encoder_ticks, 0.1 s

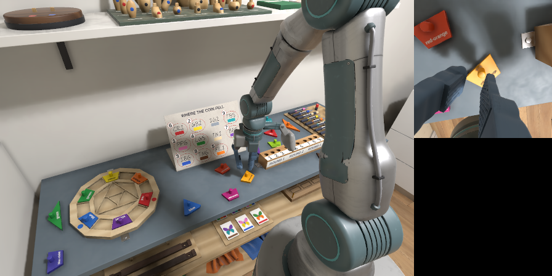R joints 31 19 132 -2 30 -159, 360 -202 885, -2 -1 -100, -76 -64 2, 22. Torso joints 145. Base. Camera 68 364 1467, 53 -61 -59, -75 -66 1
2396,2267,3545,2021,2388,243,22,145,0,0,2048

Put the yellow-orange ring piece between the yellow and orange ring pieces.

2402,2279,3544,2002,2381,254,22,145,0,0,2048
